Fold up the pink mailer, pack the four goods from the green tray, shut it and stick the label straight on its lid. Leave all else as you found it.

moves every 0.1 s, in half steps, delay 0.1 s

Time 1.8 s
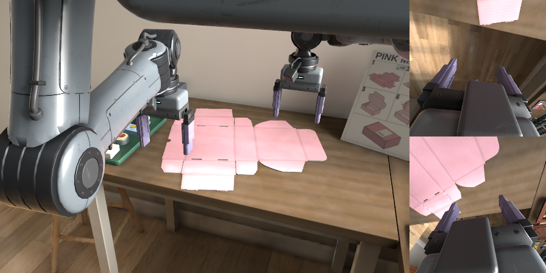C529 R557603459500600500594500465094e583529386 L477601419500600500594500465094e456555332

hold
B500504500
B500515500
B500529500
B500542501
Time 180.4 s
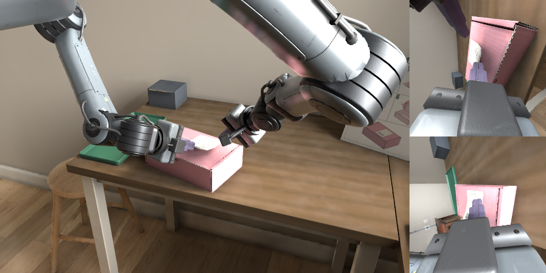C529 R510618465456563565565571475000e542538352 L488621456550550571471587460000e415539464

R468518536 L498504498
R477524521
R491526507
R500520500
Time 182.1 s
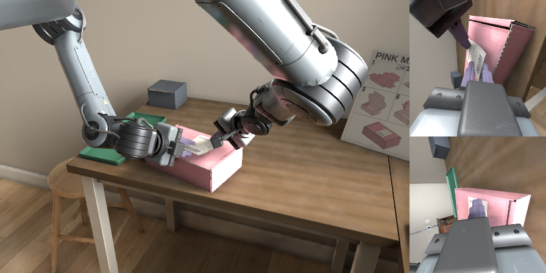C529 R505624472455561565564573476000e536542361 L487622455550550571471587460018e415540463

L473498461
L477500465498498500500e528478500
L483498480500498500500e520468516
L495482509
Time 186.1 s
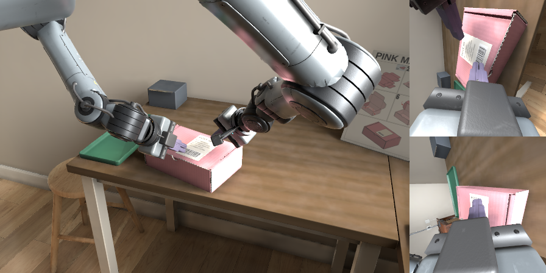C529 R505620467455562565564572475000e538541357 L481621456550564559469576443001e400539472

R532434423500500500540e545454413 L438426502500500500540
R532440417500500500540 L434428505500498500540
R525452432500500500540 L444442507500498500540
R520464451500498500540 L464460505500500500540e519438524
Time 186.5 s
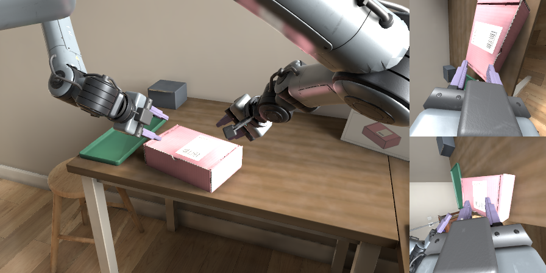C529 R512606451456562565565572475041e548532339 L468605456550564558470576443052e403523482

R509484475500498502540 L480480505502500502534e508464513
R503496494500500502532
R500500500 L500500500500498500500
L500500500
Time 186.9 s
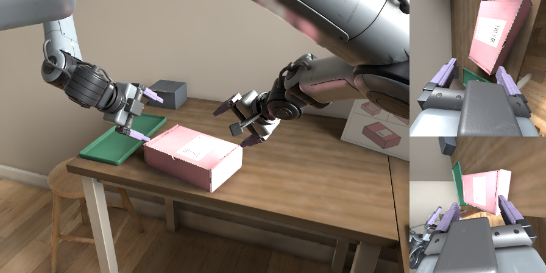C529 R514603446456562565564572475091e550527333 L464601456550564559469576443094e406514485

hold
hold
hold
hold
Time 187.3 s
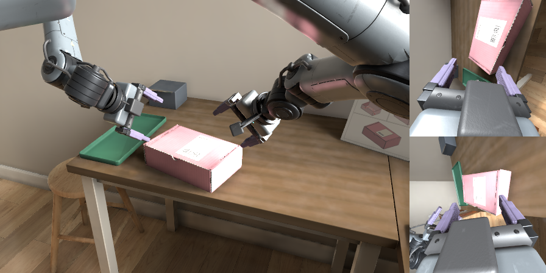C529 R514603446456562565564572475094e550527333 L464601456550564559470576443094e406514485

hold
hold
hold
hold
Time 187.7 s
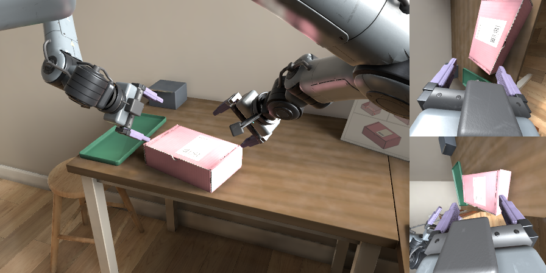C529 R514603446456562565564572475094e550527333 L465601456550564559470576443094e406514485

done
